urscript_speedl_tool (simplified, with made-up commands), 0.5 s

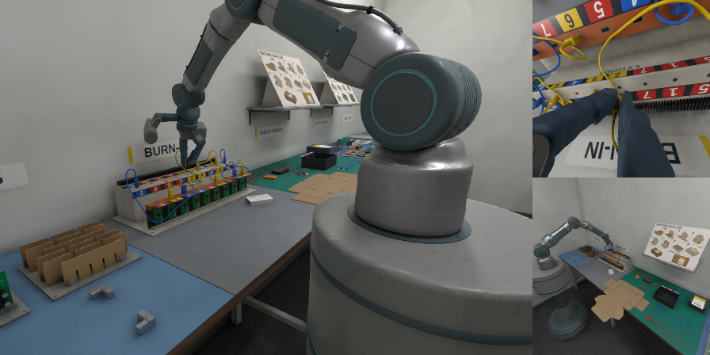R -284 220 998, -19 92 35, -90 -2 -43, 8. Base. Camera 1177, 0 27 96, 100 0 0

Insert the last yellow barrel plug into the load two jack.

speedl(in_tool([0.002, 0.001, 0.009, 0.00, 0.00, 0.00]), a=5)
rq_move(255)
set_base([0.000, 0.000, 0.000])
